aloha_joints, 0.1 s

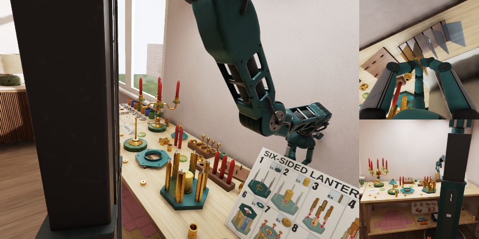R joints -14 32 62 30 -65 126, 588 173 171, 6 -2 -100, -47 -88 -1, 0, tips 0 -7 151, 9 5 153, -6 3 151. Torso joints 832. Base. Camera -39 -346 544, 24 91 -33, 97 -23 9
[-0.246, 0.560, 1.086, 0.515, -1.142, 2.193, 0.00, 0.000, -0.007, 0.151, 0.009, 0.005, 0.153, -0.006, 0.003, 0.151, 0.832, 0.000, 0.000, 0.000]

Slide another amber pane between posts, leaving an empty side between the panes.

[-0.219, 0.596, 1.175, 0.555, -1.412, 2.115, 0.12, 0.000, 0.011, 0.140, -0.018, -0.010, 0.132, 0.018, -0.010, 0.132, 0.832, 0.000, 0.000, 0.000]
